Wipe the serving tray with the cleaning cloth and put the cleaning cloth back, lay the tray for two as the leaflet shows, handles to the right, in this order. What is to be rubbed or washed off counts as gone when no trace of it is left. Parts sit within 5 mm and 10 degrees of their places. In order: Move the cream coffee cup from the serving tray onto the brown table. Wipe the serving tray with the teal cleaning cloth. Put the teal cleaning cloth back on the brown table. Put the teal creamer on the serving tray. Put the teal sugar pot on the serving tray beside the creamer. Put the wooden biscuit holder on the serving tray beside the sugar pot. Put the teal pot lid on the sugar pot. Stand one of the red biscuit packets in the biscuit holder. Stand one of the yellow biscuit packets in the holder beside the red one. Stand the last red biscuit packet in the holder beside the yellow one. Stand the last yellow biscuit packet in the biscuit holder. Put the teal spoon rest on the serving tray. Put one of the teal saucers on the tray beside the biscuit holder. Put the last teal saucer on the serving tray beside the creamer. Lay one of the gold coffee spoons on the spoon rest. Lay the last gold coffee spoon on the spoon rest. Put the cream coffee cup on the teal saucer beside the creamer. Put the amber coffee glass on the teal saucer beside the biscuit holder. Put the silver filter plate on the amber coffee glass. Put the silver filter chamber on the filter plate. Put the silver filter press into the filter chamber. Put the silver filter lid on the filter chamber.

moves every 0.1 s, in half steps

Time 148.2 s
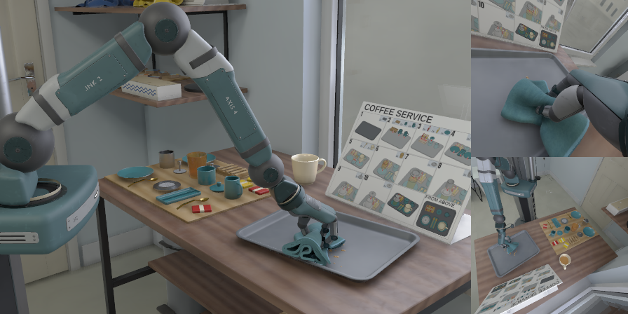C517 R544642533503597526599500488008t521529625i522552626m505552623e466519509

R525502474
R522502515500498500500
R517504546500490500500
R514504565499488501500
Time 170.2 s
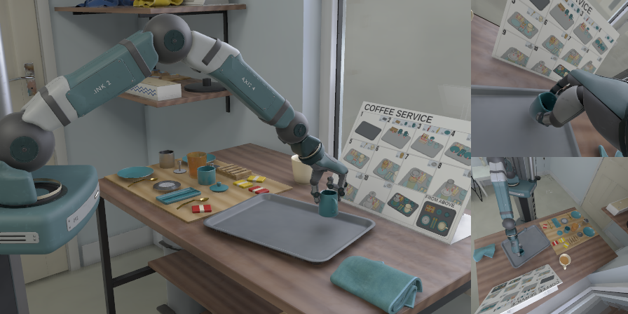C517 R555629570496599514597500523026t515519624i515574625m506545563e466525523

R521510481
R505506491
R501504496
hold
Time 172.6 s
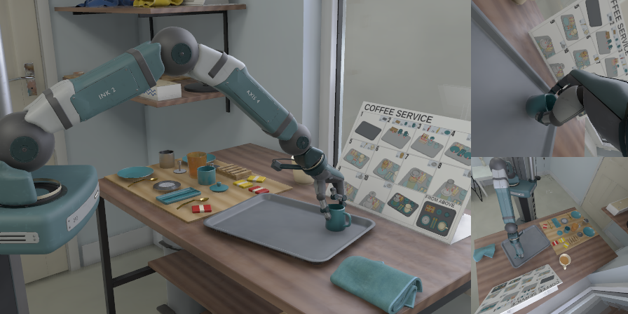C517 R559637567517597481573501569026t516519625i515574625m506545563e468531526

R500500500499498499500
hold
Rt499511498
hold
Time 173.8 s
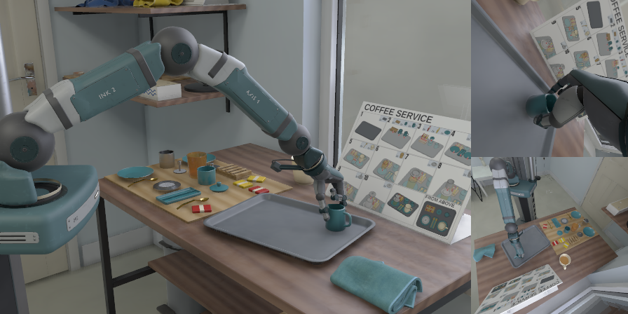C517 R559637567518596480572501570035t516512625i515581626m506544564e468531526

Rt499499500m500500506
R500494500m500500506
R500484500
R490476507500498500500t500497500i500504500m500500503
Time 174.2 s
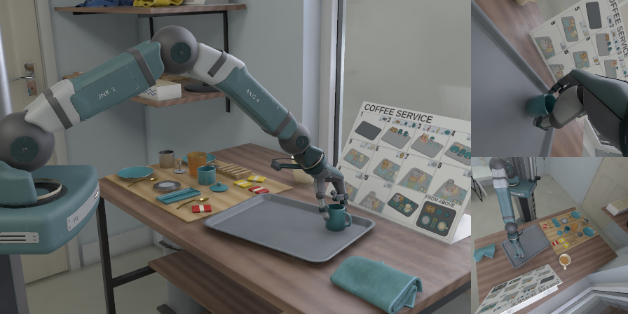C517 R559636567518596480572501570039t515510625i515583626m506543572e468530525

R475474523501496501500
R453480544503494503500
R436488563504494504500
R423494573506492505500
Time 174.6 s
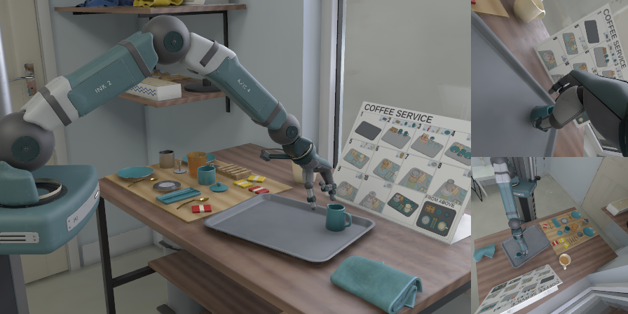C517 R551632575517597483569500572043t515507625i515587626m506543574e463525528

R421496579506492505500
R419496581506492505500
R419496581506490505500
R418496582506490505500
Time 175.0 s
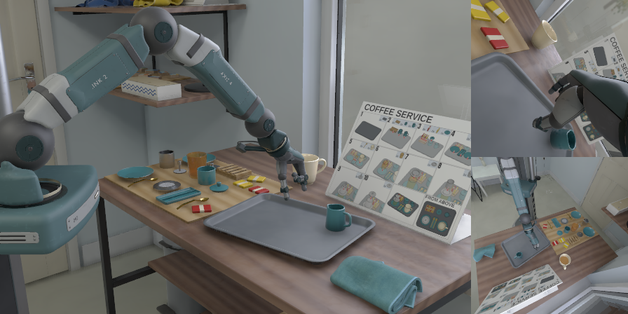C517 R534631591515598488565500576043t515507625i515587626m506543574e456521535

R416496581506490505500
R418498579504490507500
R416498581504490507500
R418496582504490507500
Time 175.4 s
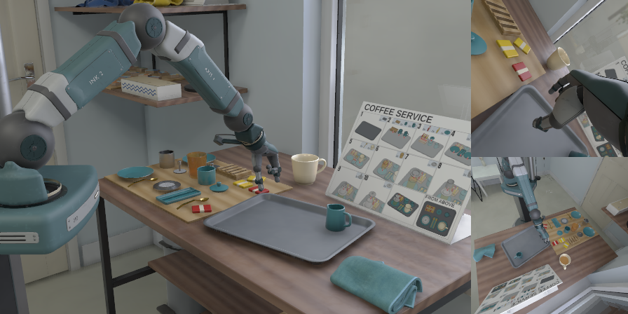C517 R518630608512599492559500581043t515507625i515587626m506543574e449519542

R418496582504490507500
R418496582504490507500
R416496581504492507500
R415496582504492507500
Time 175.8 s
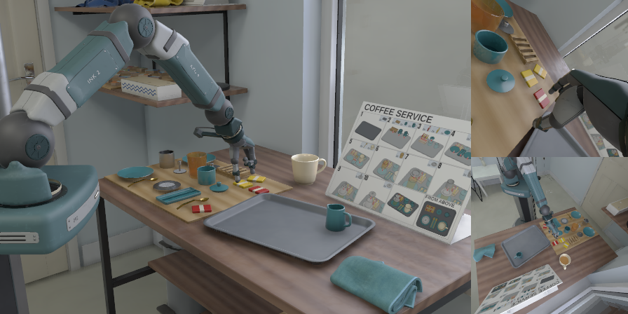C517 R501630625508600495553500585043t515507625i515587626m506543574e442520549

R418496582504490507500
R416498581504490507500
R416498581504492507500
R421496576503492506500
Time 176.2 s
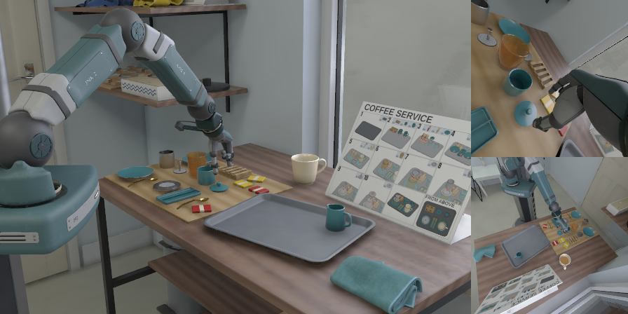C517 R486629640504600498548500587043t515507625i515587626m506543574e436523556

R427498569503492506500
R445498553
R469498531500498503500
R485498513
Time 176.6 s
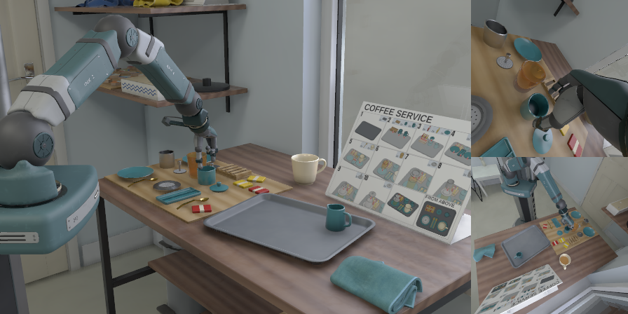C517 R473629652500600500544500590043t515507625i515587626m506543574e431526560

R493498504501500501500
hold
R499498501
R499500501
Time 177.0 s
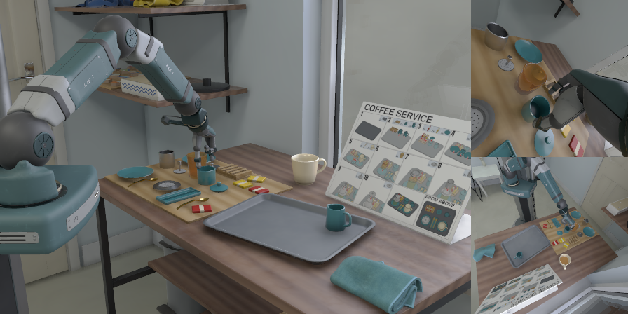C517 R472628653500600500544500590043t515507625i515587626m506543574e431526561

hold
hold
hold
R501522499
R501542499
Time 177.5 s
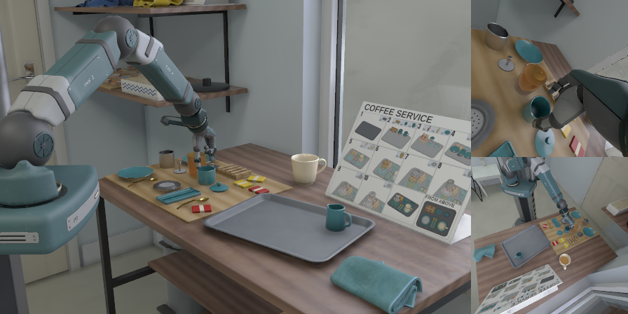C517 R472630654500600500544500590043t515507625i515587626m506543574e431527561

R501548499
R501534499
R501518499
hold
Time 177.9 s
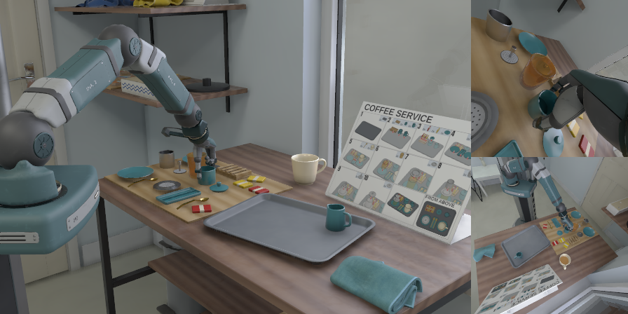C517 R472637653500600500544500590043t515507625i515587626m506543574e432531563

R500500500
Rt500504500i500496500
hold
Rt500504500i500496500
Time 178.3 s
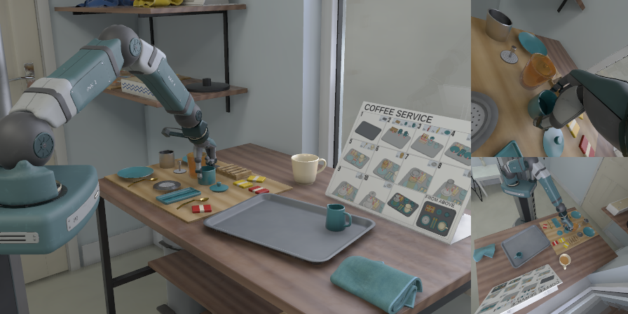C517 R472637654500600500544500590038t515510625i515584626m506543574e432531563

Rt500503500i500496500
Rt500503500i500495500
Rt500503500
Rt500499500i500500499
Rt500504500i500496500
Rt501509499i501490499m500500497
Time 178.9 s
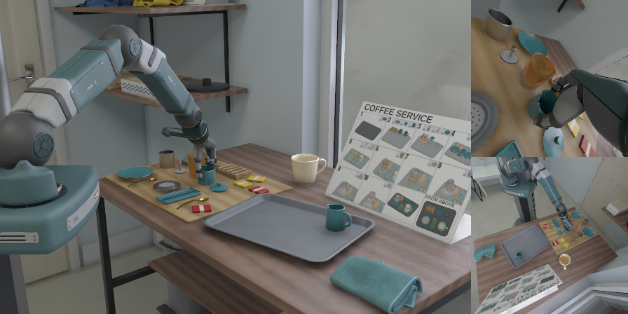C517 R472637654500600500544500590035t515512625i515581625m506543574e432531563

Rt501513499i501487499
Rm500500497
Rt501514498i501486498m500500497
Rm500500497
Rm500500497
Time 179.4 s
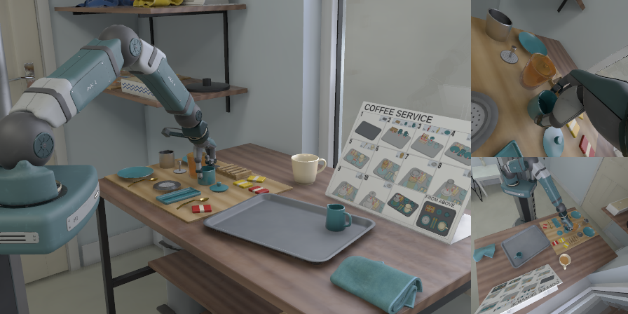C517 R472637653500600500544500590033t515513624i515579625m506544570e432531563

Rm500500497
R501496499
R508472491500502500500m500500497
R518448481500504500500
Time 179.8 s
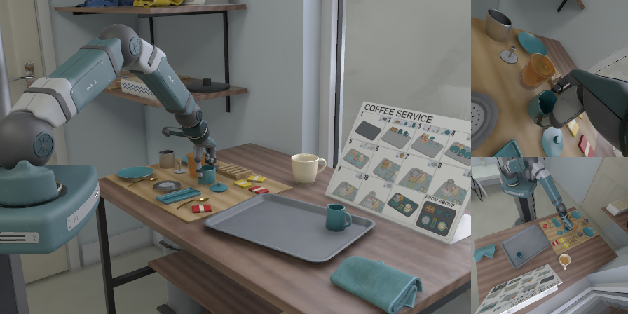C517 R473637653500600500544500590033t515513624i515579625m506544566e432530562

R538440459500508500500
R559450440500512500500m500501498
R571470427500516500500
R577484421500518500500
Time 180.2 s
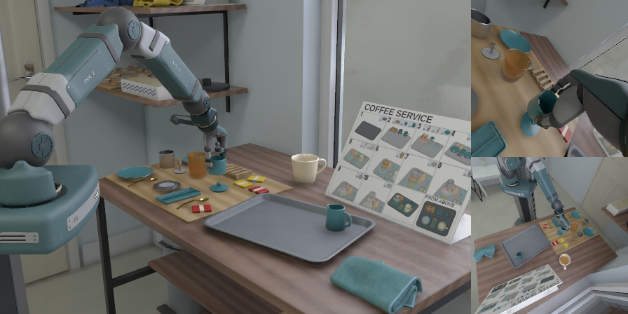C517 R483626642500600500552500585034t515513624i515579625m506544563e435521555

R578494419500518500500
R581498419499518501500
R581500419499518501500
R581500417500518500500
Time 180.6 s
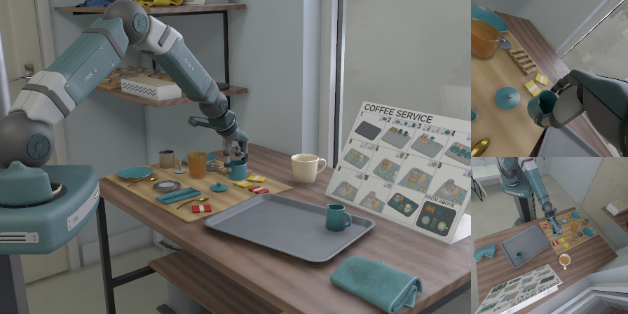C517 R499625626500600500563500578034t515513624i515579625m506545563e441517547

R581498417500518500500
R579498418500518500500
R579500418500520500500
R581500417500520500500
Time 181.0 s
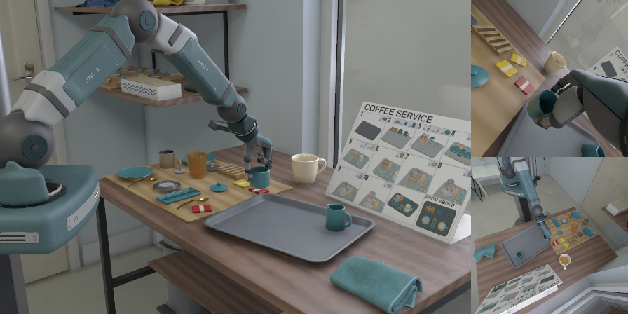C517 R515625609500600500573500568034t515513624i515579625m506545563e447516540

R579500418500518500500
R579500418499518499500
R579504418500518500500
R578510419500518500500
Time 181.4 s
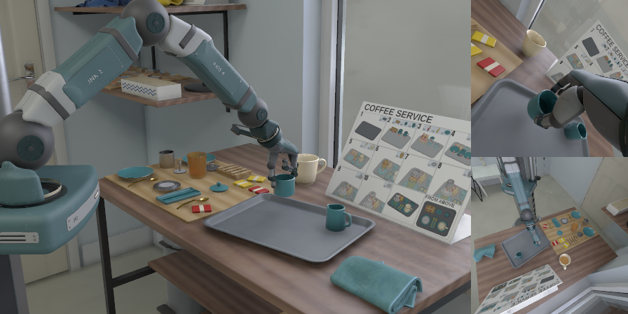C517 R529625595500600500581500559034t515513624i515579625m506545563e454517533

R567524428500516500500
R553534443500512500500
R533528465
R515518484
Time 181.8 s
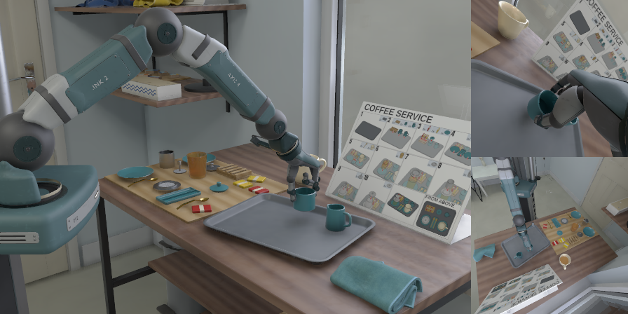C517 R541631582499600500587501550034t515513624i515579625m506545563e460522530

R503508494501500499500
R500504497
R501502499500500500500
hold
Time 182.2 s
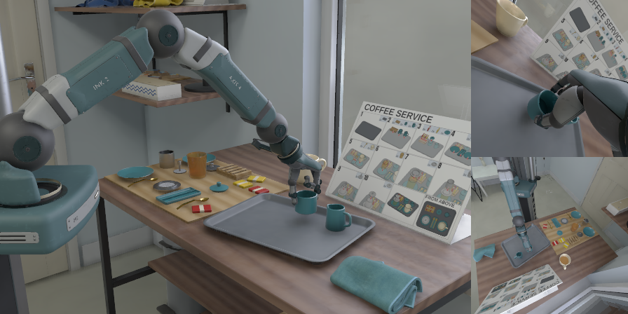C517 R542633581500600500587500550034t515513624i515579625m506545563e461523530

hold
hold
R497514500
R499526501
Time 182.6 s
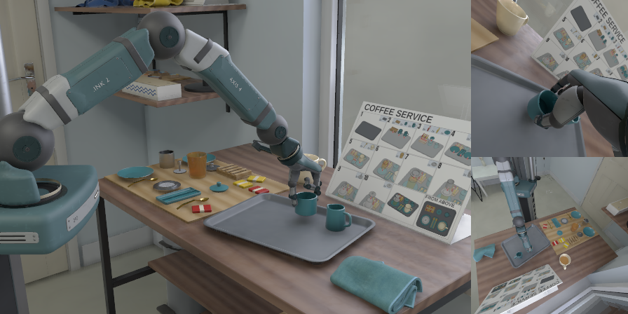C517 R542634581500600500587500550034t515513624i515579625m506545563e461523530

R499530501
R500522500
R499514499
R500504500
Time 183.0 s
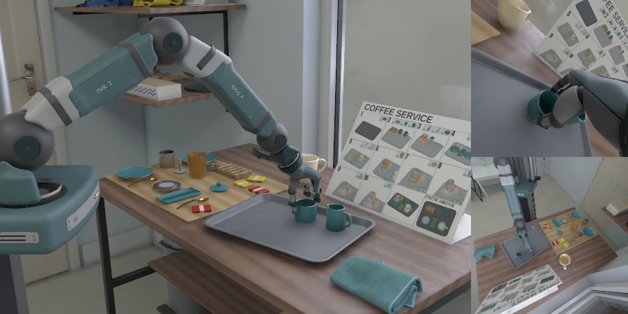C517 R542639581500600500587500550034t515513624i515579625m506545563e463526531

hold
Rt499514498
Rt500510499i501490499
Rt500503500i500496500
Rt501499500i500501500
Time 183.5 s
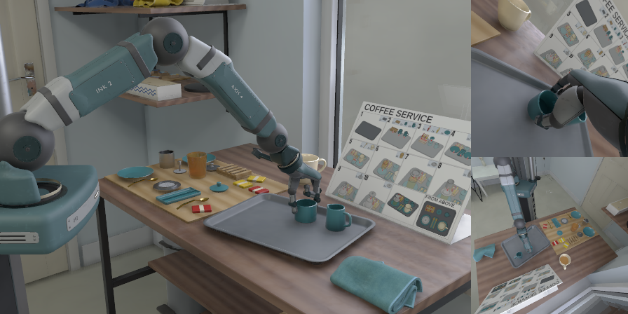C517 R542639581500600500587500550035t515513624i515580625m506545563e463526531

Rt501497500i500503500
Rt500495500i500505500
Rt500492500i500509500m500499505
Rt500494500i500507500m500500506
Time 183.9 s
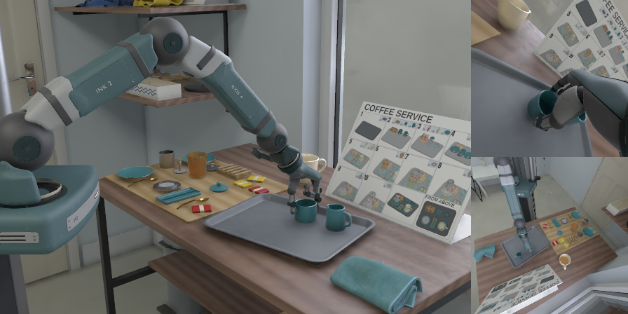C517 R542639581500600500587500550042t515508624i515585625m506544564e463526531

Rt500497500i500504500m500500506
R500498500m500500506
R500488500m500499505
R497478503t500497500i500503500
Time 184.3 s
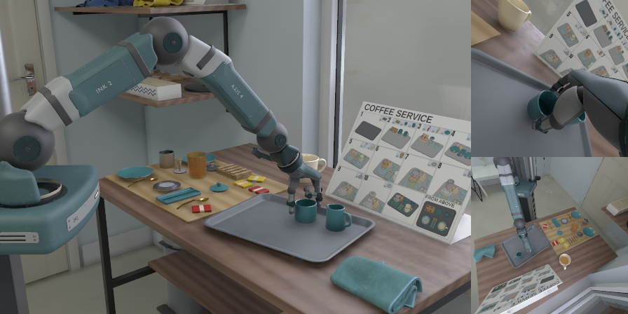C517 R542638581500600500587500550047t515504624i515589625m506544572e463526531

R487474523501498501500m500500502
R473478546504496501500t500498500i500502500
R461490573506494503500
R451498591507494504500
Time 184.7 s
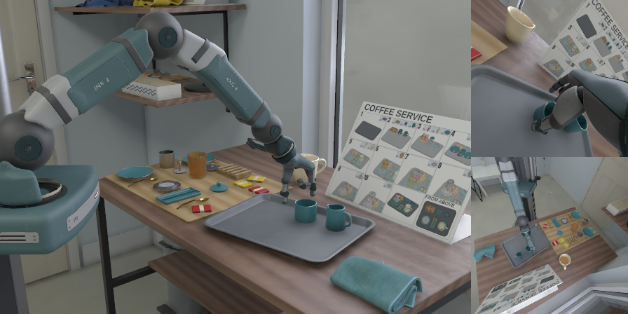C517 R539634587500600502586499551051t515502624i515592625m506544574e459524534

R446502602507494504500
R444502604510494504500
R444504604509494505500
R444502604509494505500
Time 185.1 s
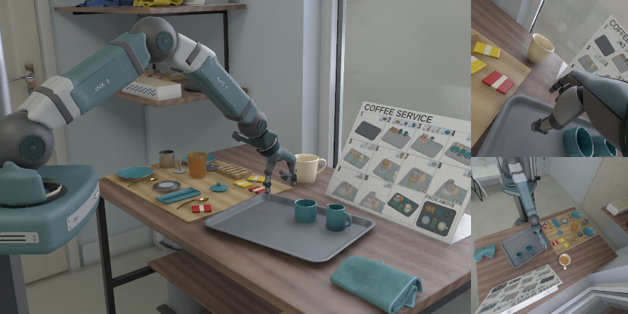C517 R527634611496600508583499556051t515502624i515592625m506544574e455527543

R443502605509494505500
R443502605510494504500
R443504602509494505500
R444502604509494505500
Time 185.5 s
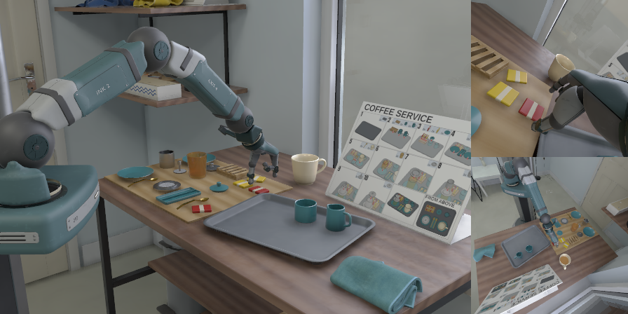C517 R515635633491599513581499559051t515502624i515592625m506544574e450533552

R444502604509494505500
R444502604507496507500
R443504602507496507500
R444504601507496507500
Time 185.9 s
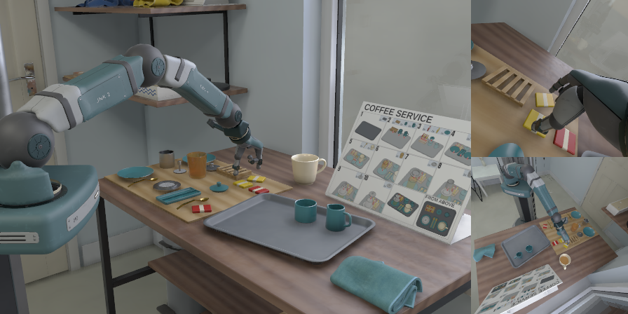C517 R504635654486597518579500562051t515502624i515592625m506544574e445544561

R449502592509498505500
R458502581507498504500
R469502553
R484500526503500503500
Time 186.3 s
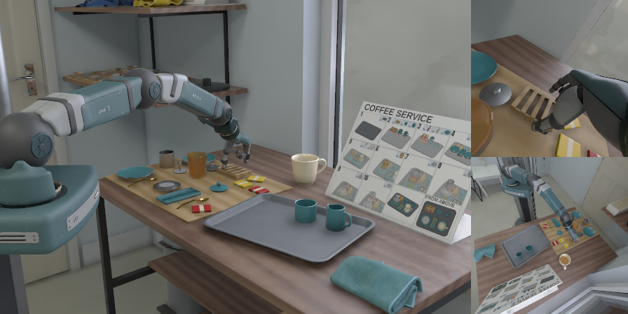C517 R495636671482596521577500563051t515502624i515592625m506544574e441557567

R493498510
hold
R500500503
hold
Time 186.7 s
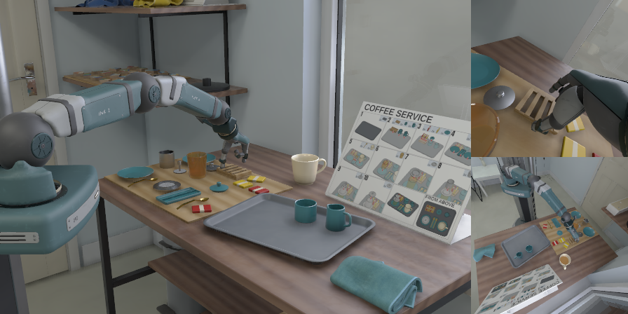C517 R494636672482596522578500563051t515502624i515592625m506544574e441559567

hold
hold
R500516500
R501532501
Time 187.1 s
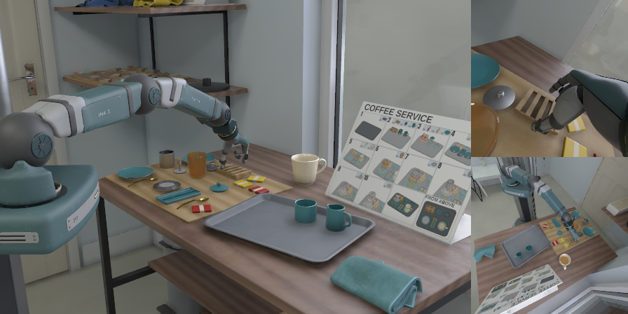C517 R494638672482596522578500563051t515502624i515592625m506544574e441560567

R503536500
R503526500
R500514497
R499506499
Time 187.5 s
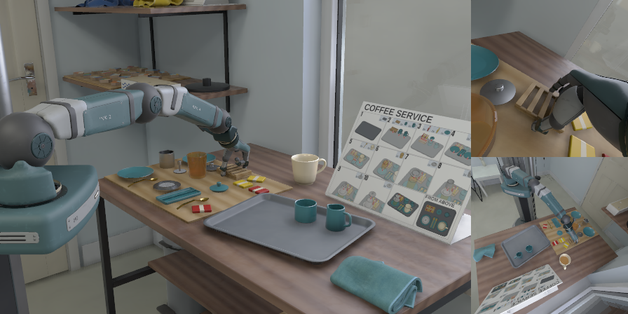C517 R494643672482596522578500563051t515502624i515592625m506544574e441565568

hold
R500500500t500505500i500495500
hold
Rt500505500
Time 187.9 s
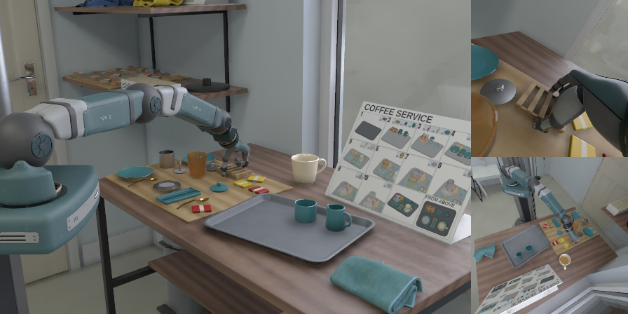C517 R494643672482596522578500563044t515506624i515588625m506544574e441565568

Rt500505500i500495500
hold
Rt500501500i500499500
Rt501505500i501495500m500500499
Rt501509500i501491500m500500497
Rt501511500i501489500
Rt500512500i500489500m500500497
Rm500500497
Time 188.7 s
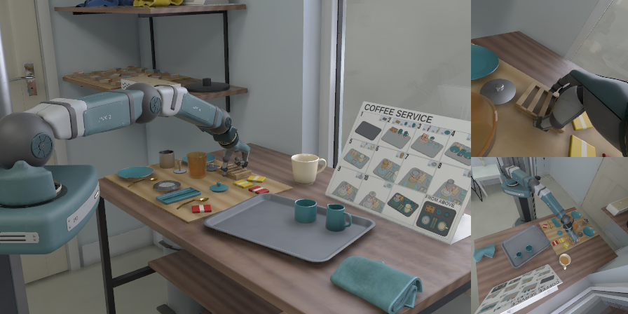C517 R494643672482596522578500563041t515508625i515586625m506544571e441565568

Rm500500497
Rm500500497
R501496499
R505474488m500500497
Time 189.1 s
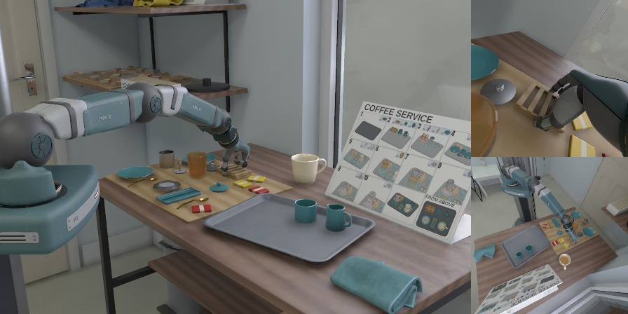C517 R494642672482596522578500563041t515509625i515586626m507544567e441565568

R510450471500502500500
R519450441499504499500
R530468413499508499500m500501497
R535488398499510499500
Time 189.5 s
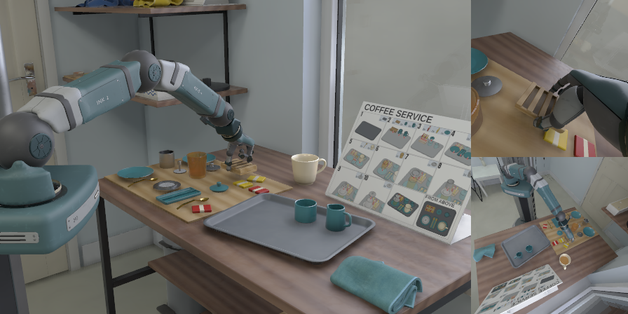C517 R499634659484596522580499559041t515509625i515586626m507544564e443546563

R536496394496510499500
R535498393496510499500
R536498394496510499500
R537500393496512499500
